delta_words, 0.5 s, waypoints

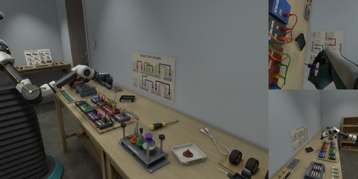R -159 361 1165, 74 67 -7, 15 -6 99, 1, tips 19 35 106, 19 56 108, 7 45 63, -10 43 56, -22 42 50. Base. Camera 533, -1 31 95, 100 3 0

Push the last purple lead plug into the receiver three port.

R left 71 down 4 near 2 tipnear 1 cw 2 tipright 1 close 1t501513493i502489494m500500500r500500500l500500500 B500500500
